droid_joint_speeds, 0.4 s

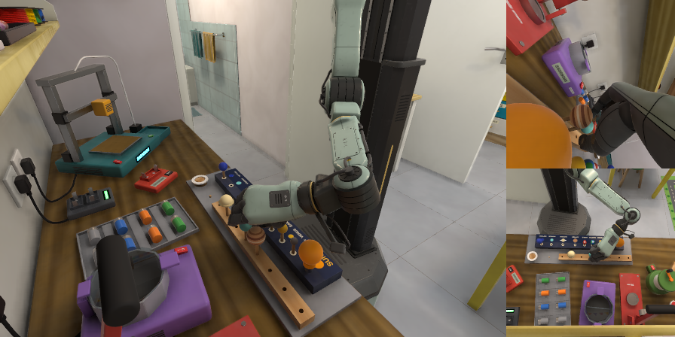R joints -57 31 53 -65 -95 60, 551 340 87, 17 -64 -75, 94 -14 33, 23, tips 20 26 148, 20 86 150, 8 52 89, -13 48 79. Torso joints 694. Camera 711 796 520, -32 -80 -51, -92 38 -2

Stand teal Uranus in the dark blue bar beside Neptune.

[0.00, 0.01, -0.05, 0.00, 0.02, 0.03, 0.83, 0.000, 0.007, 0.000, 0.000, -0.006, 0.000, 0.000, 0.000, 0.000, 0.000, 0.000, 0.000, 0.000]
